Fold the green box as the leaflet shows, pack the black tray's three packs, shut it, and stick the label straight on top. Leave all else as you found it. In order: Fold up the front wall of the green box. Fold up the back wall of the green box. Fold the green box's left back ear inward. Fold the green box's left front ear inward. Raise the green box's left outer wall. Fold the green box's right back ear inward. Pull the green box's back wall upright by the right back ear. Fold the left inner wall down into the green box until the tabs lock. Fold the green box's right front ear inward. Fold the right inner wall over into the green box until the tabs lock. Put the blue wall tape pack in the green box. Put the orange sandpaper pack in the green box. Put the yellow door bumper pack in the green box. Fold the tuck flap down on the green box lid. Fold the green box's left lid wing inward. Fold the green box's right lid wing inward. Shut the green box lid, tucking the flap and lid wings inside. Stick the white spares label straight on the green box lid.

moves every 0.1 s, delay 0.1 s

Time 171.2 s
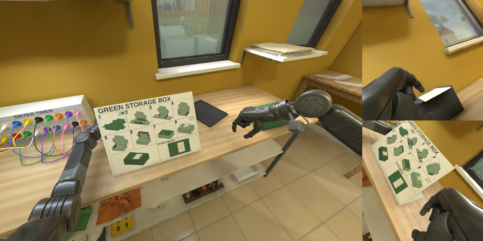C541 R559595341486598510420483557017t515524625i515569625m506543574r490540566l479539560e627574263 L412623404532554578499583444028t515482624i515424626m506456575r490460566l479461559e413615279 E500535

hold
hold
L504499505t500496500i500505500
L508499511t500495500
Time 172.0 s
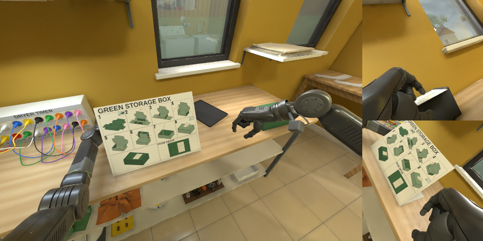C541 R558595341486598510420483557017t515524625i515569625m506543574r490540566l479539560e627574263 L416624410532553578499583444019t515477624i515431626m506456575r490460566l479461559e418611285 E500535

L501498506t500496500i500506500
L501499503t500496500i500506500
Lt500496500i500506500
Lt500496500i501506500
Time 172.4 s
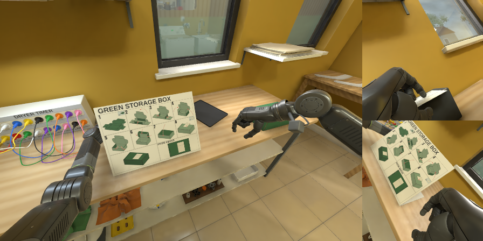C541 R558595341486598510420483557017t515524625i515569625m506543574r490540566l479539560e627574263 L416624412532553578499583444010t515472624i516438626m506456575r490460566l479461559e419608289 E500535

L500499499t500496500i501506500
Lt500496500i501506500
Lt499496500i500506500
Lt499495500i500506499
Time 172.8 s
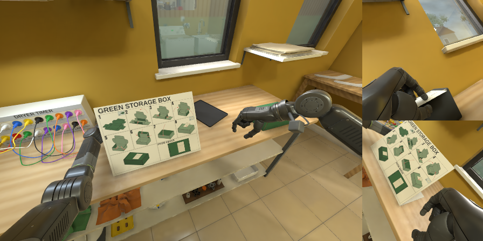C541 R559595341486598510420483557017t515524625i515569625m506543574r490540566l479539560e627574263 L417624412532553578499583444003t515468624i516444626m506456575r490460566l479461559e419608289 E500535

Lt500495500i500501499
Lt500495500
Lt500495500
Lt500495500
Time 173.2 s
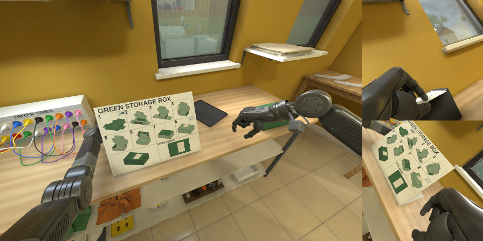C541 R559595341486598510420483557017t515524625i515569625m506543574r490540566l479539560e627574263 L416624412532553578499583444000t515462625i516444626m506456575r490460566l479461559e419607289 E500535

Lt500495500
Lt501496498i501506498m500500499
Lt501494497i501509497m500500497r500500497l500500498
L499495498
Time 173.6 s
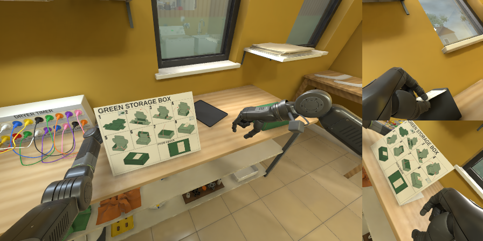C541 R559595341486598510420483557017t515524625i515569625m506543574r490540566l479539560e627575263 L416624412532553578499583444000t515460624i516444626m506456574r490460566l479461559e419608289 E500535

L497490497t501494498i502510497m500500497r500500497l501500497
L494485495500501500500i501508498m500500497r500500497l501499497
L491482494i501508498m500500497r500500497
L487481492500501500500t500494498m500500497r500500497l500500498e484499493
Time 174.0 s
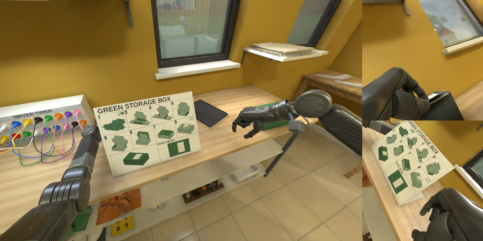C541 R558595340486598510420483557017t515524625i515569625m506543574r490540566l479539560e627574262 L415620411532553578498583444000t515459624i516448625m506456570r490460561l479460555e417608287 E500535

L485482491500502499500m500500497r500500497l500500498e482496494
L482483491500503499500m500500497r500499498
L481484490500503499500t501496499i501504498l500499499
L481481488500502499500t501497500i501503499
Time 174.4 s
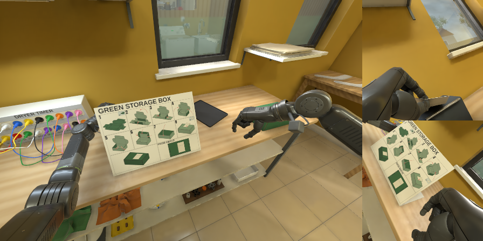C541 R559595341486598510420483557017t515524625i515569625m506543574r490540566l479539560e627575263 L408613408535553577498583444000t515459624i517448625m506456566r490459559l479460553e410607285 E500535

L481478484500502499500t500497499m500500501r499499501l500499501
L481475481l500500501
L481472479500501500500
L484470478499501500500
